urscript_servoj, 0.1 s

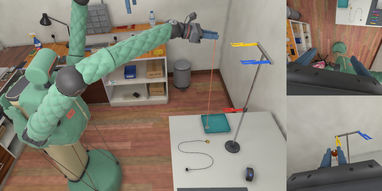R joints 139 4 -122 69 -106 42 -103, 988 160 1547, 96 15 -24, 16 -99 0, 19. L joints -5 146 39 85 148 -111 30, 556 322 1635, 0 0 -100, 0 -100 0, 110. Torso joints 634. Camera 891 -755 2033, -23 69 -69, 97 20 -12
servoj([2.4307, 0.0634, -2.1335, 1.2051, -1.8563, 0.7401, -1.8055]) # right
rq_move(212) # right
servoj([-0.0866, 2.5451, 0.6800, 1.4779, 2.5846, -1.9338, 0.5214]) # left
rq_move(0) # left
set_torso([0.634])

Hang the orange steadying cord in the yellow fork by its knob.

servoj([2.4140, 0.0639, -2.1330, 1.1754, -1.8506, 0.7281, -1.8312]) # right
rq_move(255) # right
